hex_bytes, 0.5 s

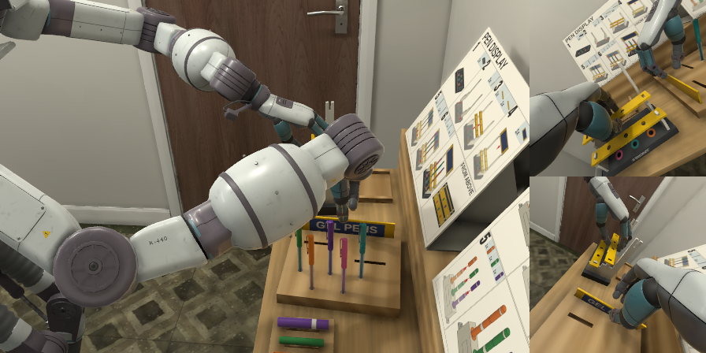R 126 673 874, 1 100 1, 23 -1 97, 22, tips 21 36 153, 30 80 155, 6 79 155. L 59 667 1081, 24 97 0, -96 23 13, 21, tips 26 -67 146, 30 -109 154, 6 -107 155. Base. Camera 769, -3 56 83, 100 6 0

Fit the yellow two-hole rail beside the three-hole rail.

800800800800800800D078008008008008008008008008007FF7DA8648237EE804F1A800800800800800800800800800800800800
